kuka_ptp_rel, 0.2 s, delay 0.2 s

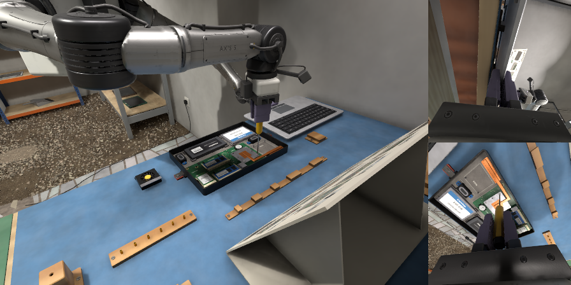R joints 83 25 -91 76 85 -84 25, 617 -133 142, 0 0 -100, 44 -90 0, 16. L joints 53 42 -94 69 -121 -36 101, 639 231 12, 75 -66 0, 0 0 100, 5. Torso joints 300. Base. Camera 659 -672 406, -26 80 -54, 96 26 -7

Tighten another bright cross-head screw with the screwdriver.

R: PTP_REL {A1 -0.05, A2 0.05, A3 0.13, A4 0.07, A5 -0.22, A6 -0.16, A7 25.35}
R: GRIP(0.0)
L: GRIP(0.0)
